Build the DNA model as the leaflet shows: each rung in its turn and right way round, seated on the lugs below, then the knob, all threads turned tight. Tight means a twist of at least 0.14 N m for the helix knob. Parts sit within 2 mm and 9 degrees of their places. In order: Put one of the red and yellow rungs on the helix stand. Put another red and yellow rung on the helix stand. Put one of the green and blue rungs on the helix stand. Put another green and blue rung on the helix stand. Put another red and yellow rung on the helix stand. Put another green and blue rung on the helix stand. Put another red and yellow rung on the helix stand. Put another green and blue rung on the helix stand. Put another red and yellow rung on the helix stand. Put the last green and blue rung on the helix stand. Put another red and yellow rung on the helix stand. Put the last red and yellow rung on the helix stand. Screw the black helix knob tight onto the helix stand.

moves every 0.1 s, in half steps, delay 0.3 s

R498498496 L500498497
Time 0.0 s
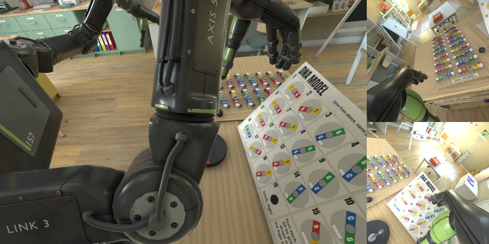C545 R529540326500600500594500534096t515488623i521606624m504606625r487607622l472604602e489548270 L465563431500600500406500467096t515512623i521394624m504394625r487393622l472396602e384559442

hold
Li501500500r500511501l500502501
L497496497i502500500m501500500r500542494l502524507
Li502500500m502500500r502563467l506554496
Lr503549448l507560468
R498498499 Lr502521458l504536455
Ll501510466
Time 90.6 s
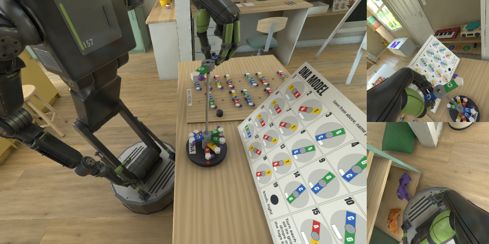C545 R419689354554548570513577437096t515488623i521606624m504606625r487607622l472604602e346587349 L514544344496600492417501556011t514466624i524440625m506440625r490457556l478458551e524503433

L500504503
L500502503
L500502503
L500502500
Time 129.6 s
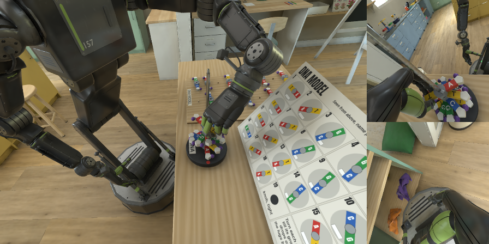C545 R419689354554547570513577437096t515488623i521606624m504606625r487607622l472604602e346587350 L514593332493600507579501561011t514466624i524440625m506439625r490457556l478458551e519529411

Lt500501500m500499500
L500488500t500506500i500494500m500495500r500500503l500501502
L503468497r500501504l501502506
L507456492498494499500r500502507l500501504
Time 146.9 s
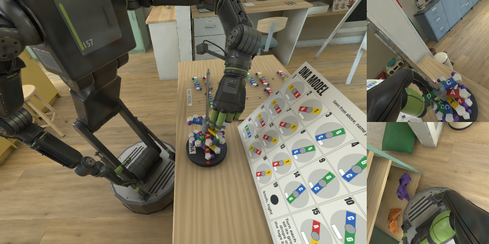C545 R419689354554547570513577437096t515488623i521606624m504606625r487607622l472604602e346587349 L517589337488599500532503595011t516464624i524438625m506439624r490457556l478458551e526527431

Lt500497499i500502500m500502500
Lt500501500i500499500m500499500
Lt500502500i500498500m500498500
Lt499502500
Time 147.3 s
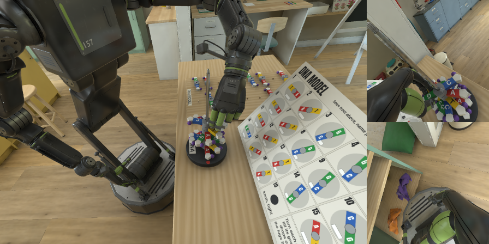C545 R419689354554547570513577437096t515488623i521606624m504606625r487607622l472604602e346587349 L517589337489599500532503595011t516464624i524438625m506439625r490457556l478458551e526527431

hold
L499494502t499507500i500495500m500495500r500501501l500501501
L502476501t500507500r500501502
L510456498500498500500t500506500r500500505l501502505e501474498
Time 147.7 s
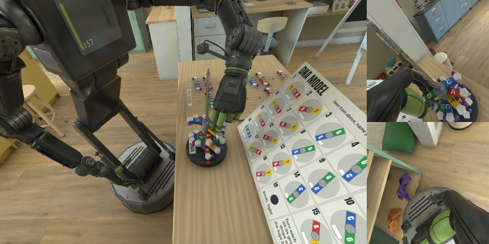C545 R419689354554548570513577437096t515488623i521606624m504606625r487607622l472604602e346587349 L517589337489599501532503595016t516467624i524436626m506437625r490457556l478458551e526527431

L525446493500488500500r500501504l501501504e501464498
L539446492500478500500r500501507
L550460509500468500500t500501501l500500502
L553476533500464500500m500499501r500501504
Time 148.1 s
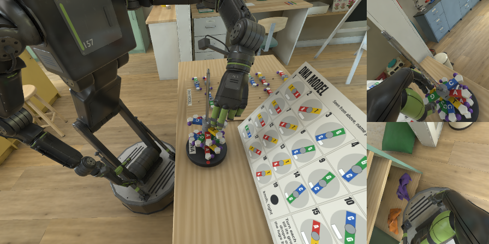C545 R419689354554547570513577437096t515488623i521606624m504606625r487607622l472604602e346587349 L518585336488599501532503595027t515474624i524431626m506432625r490458558l478460553e526524432

L548494558500462500500m500499500r500500502l500500502
L539508574501462498500r500500501e499474577
L534516586501462498500l501500502e495474581
L533518590500462500500e491482583
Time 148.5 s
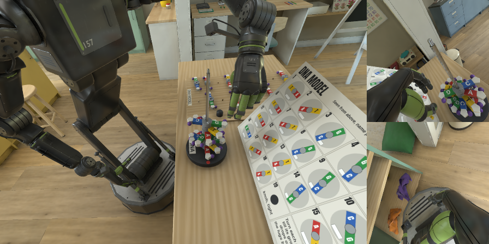C545 R419689354554547570513577437096t515488623i521606624m504606625r487607622l472604602e346587349 L528577338489599498511503599029t515475625i524431626m506431625r490460565l478461557e526518436

L534522591500462500500e487488582
L534522591501462498500l500500501e484490576
L533522590501462498500e481494571
L534522588500462500500e478502571
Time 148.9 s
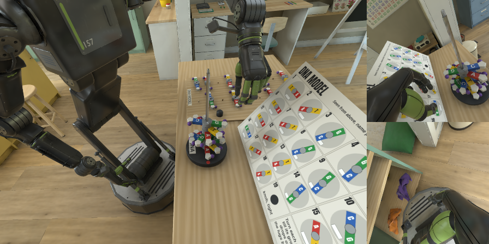C545 R419689354554548570513577437096t515488623i521606624m504606625r487607622l472604602e346587349 L537580355490599496482502598029t515475625i524431626m506431625r490460566l479461559e526513453

L534522588502462501500e476508567
L536520590503462500500e474510563
L534522588503464500500e472516563
L533522587500464500500e470514559
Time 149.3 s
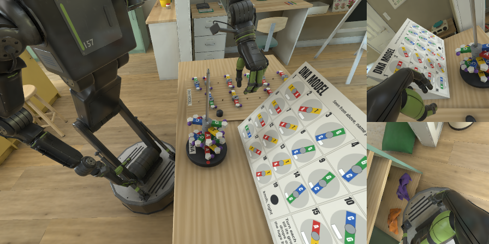C545 R419689354554548570513577437096t515488623i521606624m504606625r487607622l472604602e346587349 L545585374492599493455503589029t515475625i524431626m506431625r490460566l478461560e522512469

L533522587502462501500
L533520584502462501500
L533522584503462500500
L534520586501462498500
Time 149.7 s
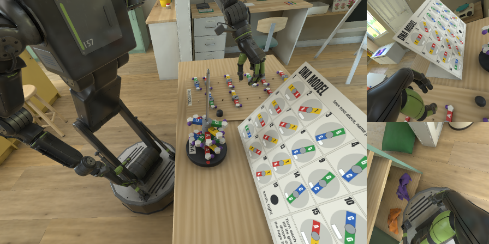C545 R419689354554548570513577437096t515488623i521606624m504606625r487607622l472604602e346587349 L554591396494599491430502571029t515475625i524431626m506431625r490460566l478461560e514516485

L534520586501462498500
L533522584502462501500
L531522580502462501500
L531522577502462501500
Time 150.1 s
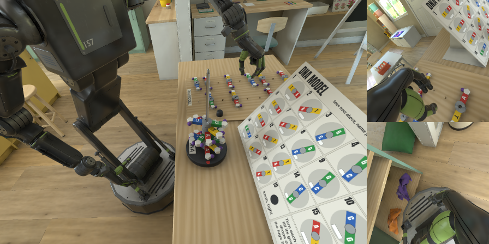C545 R419689354554548570513577437096t515488623i521606624m504606625r487607622l472604602e346587349 L560595412496600491414501551029t515475625i524431626m506431625r490460566l478461560e509519492

L529522570501462498500
L526524565501464498500
L523528562502468501500e500502503
L524532558502474501500e501500498
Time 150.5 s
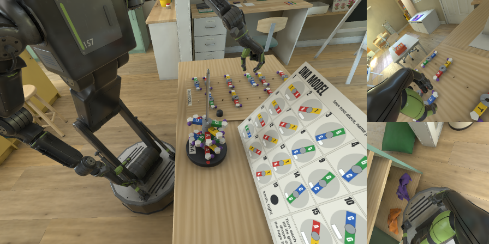C545 R419689355554548570513577437096t515488623i521606624m504606625r487607622l472604602e346587349 L568600430498600491403500525029t515475625i524431626m506431625r490460566l478461560e504522498

L520530544501480498500e504504495
L512526532501484498500
L505512515
hold
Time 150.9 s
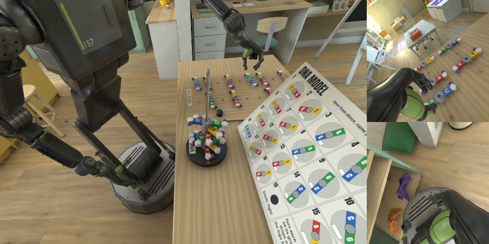C545 R419689355554548570513577437096t515488623i521606624m504606625r487607622l472604602e346587349 L573606444500600491400500501029t515475625i524431626m506431625r490460566l478461560e504522499

hold
hold
hold
L500498497
L500498494
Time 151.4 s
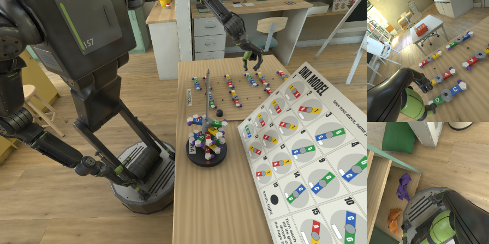C545 R419689354554548570513577437096t515488623i521606624m504606625r487607622l472604602e346587349 L575610448501600491400500494029t515475625i524431626m506431625r490460566l478461560e504523498

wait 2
L498502499
L500516497
L500532497500498500500
L498536496
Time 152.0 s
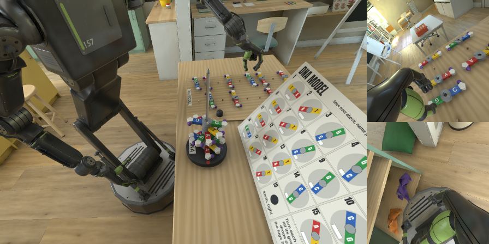C545 R419689354554548570513577437096t515488623i521606624m504606625r487607622l472604602e346587349 L575610448501600491400500494029t515475625i524431626m506431625r490460566l478461560e504523498

L500532497
L500526497
L498520499
L498510499
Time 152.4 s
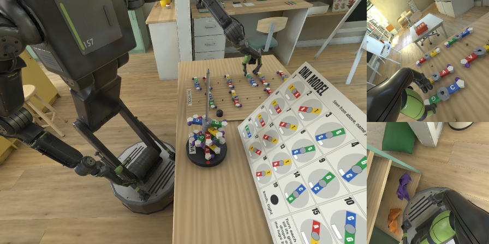C545 R419689354554548570513577437096t515488623i521606624m504606625r487607622l472604602e346587349 L575616447501600491400500493029t515475625i524431626m506431625r490460566l478461560e506525496

hold
hold
Lt500493500i500507500m500505501
Lt500488500i500512500m500511501
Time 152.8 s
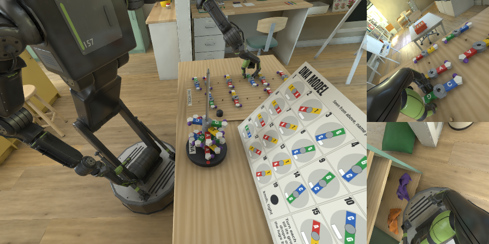C545 R419689355554548570513577437096t515488623i521606624m504606625r487607622l472604602e346587349 L575620447501600491400500493029t515475625i524431626m506431625r490460566l478461560e508527494

Lt500494500i500509500m500511500
L498500499t500494499i500506499m500506499
Lt500494498i499503499m500501499
Lt501485495i499506498m500504498r500500498l501500498
Lt502478492i498510496m499508496r500500497
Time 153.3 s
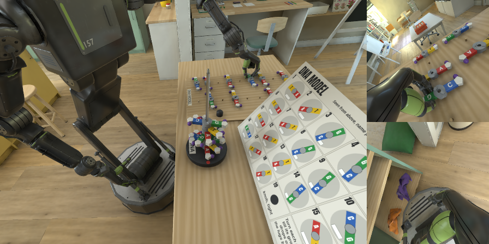C545 R419689354554548570513577437096t515488623i521606624m504606625r487607622l472604602e346587349 L575620447501600491400500493013t515468625i524440626m506439626r490460566l478461560e508526494

Lt502478492i498511496m499509496r500500497l501500497
L498496499i498512496m499510496r500500497
L498482499r500500497l501500498
L500462497r500500497l500500498
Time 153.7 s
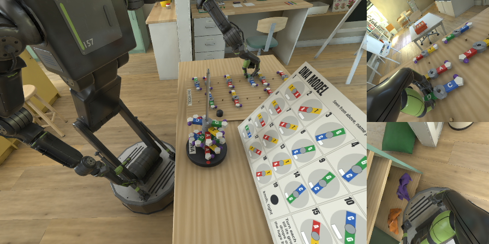C545 R419689354554548570513577437096t515488623i521606624m504606625r487607622l472604602e346587349 L575620447501600491400500493011t515466624i524440626m506440625r490460564l479461558e508527494

L495438488500504500500
L489422477502508501500r500499497l500500498
L477420453502518501500
L467426431500528500500t503479492r500499497l500499498e492482512
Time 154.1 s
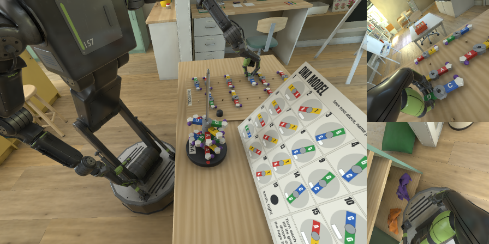C545 R419689355554548570513577437096t515488623i521606624m504606625r487607622l472604602e346587349 L575617447501600491400500493010t515466624i524441626m506440625r490460561l479460555e507525495

L462432422500534500500e496484505
L462434419500534500500e501486496
L460436418499534502500t503480493i497511496m500509496r500499499l500499499e505486491
L460434418499534502500e511484488
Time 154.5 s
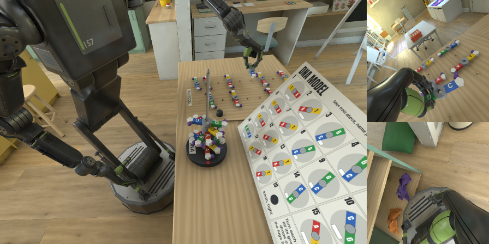C545 R419689355554548570513577437096t515488623i521606624m504606625r487607622l472604602e346586349 L569599436500600492400500509010t515466624i525441626m506440625r490459557l478460553e503521499

L459434419502534501500e516482482
L460434418500534500500r499499499e518476479
L460434418500534500500
L460434418500532500500
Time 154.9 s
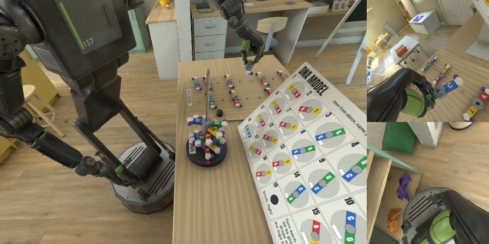C545 R419689354554548570513577437096t515488623i521606624m504606625r487607622l472604602e346587349 L561585419497600492406500534010t515466624i523441626m506440625r490458556l478459551e505518497

L460436418499530502500
L460434418499526502500
L459434416500524500500
L458434418500524500500
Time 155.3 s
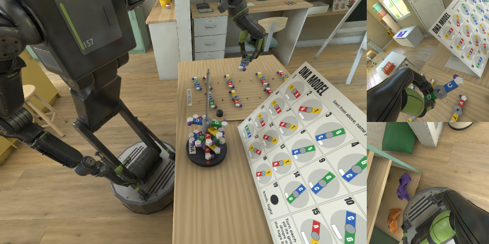C545 R419689355554548570513577437096t515488623i521606624m504606625r487607622l472604602e346587349 L553573404496600493416500554010t515466624i523441626m506440625r490457556l478459551e509513492

L459434419500524500500e523458443
L459434419500524500500e520454441
L460436418500524500500e518458436
L459440416499524502500e517464432
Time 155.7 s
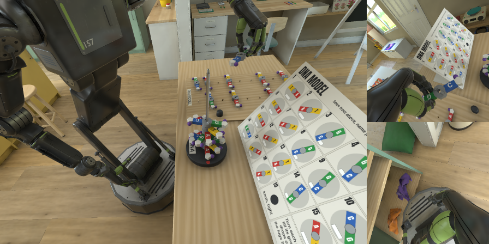C545 R419689354554548570513577437096t515488623i521606624m504606625r487607622l472604602e346587349 L543558385494600494429500570010t515466624i523441626m506440625r489457556l478459551e516504479

L457446415499524502500
L454456412500524500500
L456470414500524500500
L459482416500522500500e508484424
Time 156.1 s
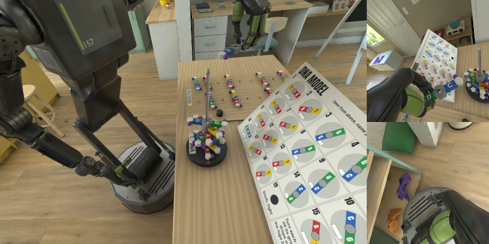C545 R419689354554548570513577437096t515488623i521606624m504606625r487607622l472604602e346587349 L534545367493600495443500582010t515466624i523441626m506440625r489457556l478459551e520496464

L459492419498520499500e504488426
L461500423497518500500e502496428
L467506437499516502500e502502440
L474506454500512500500
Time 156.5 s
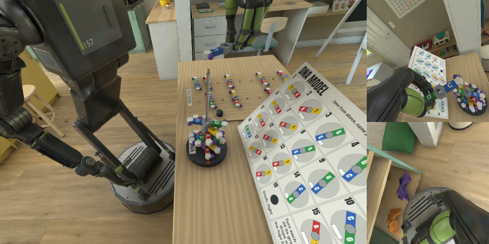C545 R419689354554548570513577437096t515488623i521606624m504606625r487607622l472604602e346587349 L526539351492600497456499590010t515466624i523441626m506440625r489457556l478459551e521493451

L487502475498506499500
L495500493
hold
hold
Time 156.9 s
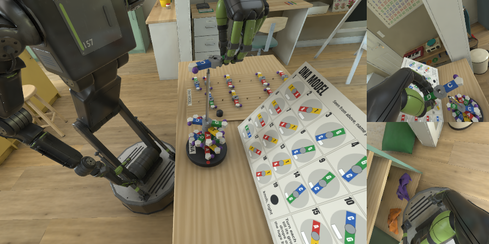C545 R419689354554547570513577437096t515488623i521606624m504606625r487607622l472604602e346587349 L519540337492600498467499594010t515466624i523441626m506440625r489457556l478459551e521493438

hold
hold
L499498504
L500498506
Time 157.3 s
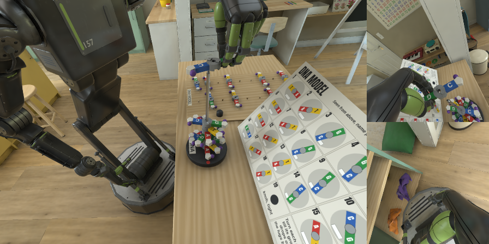C545 R419689354554548570513577437096t515488623i521606624m504606625r487607622l472604602e346587349 L518541336492600497468500595010t515466624i523441626m506440625r489457556l478459551e521493437

hold
hold
hold
L497498503
L495500506499498502500
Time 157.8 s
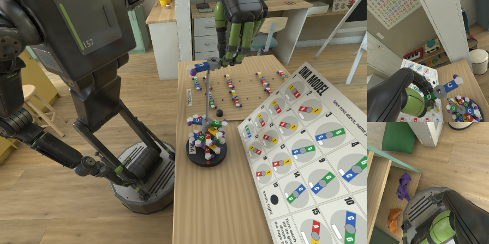C545 R419689354554548570513577437096t515488623i521606624m504606625r487607622l472604602e346587349 L519541337492600497467500595010t515466624i523441626m506440625r489457556l478459551e521493437

L493500508
L495502509497496500500
L495500509
L492500509497496500500
L493500508
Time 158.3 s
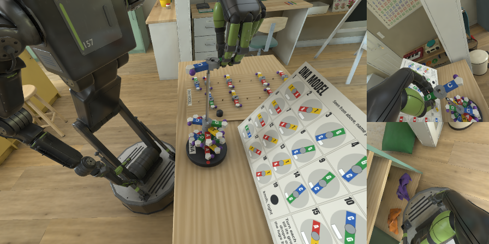C545 R419689354554548570513577437096t515488623i521606624m504606625r487607622l472604602e346587349 L518541338491600497467500594010t515466624i523441626m506440625r489457556l478459551e521493438

L495502509499498502500
L495504509499498502500
L495506509
L496508507
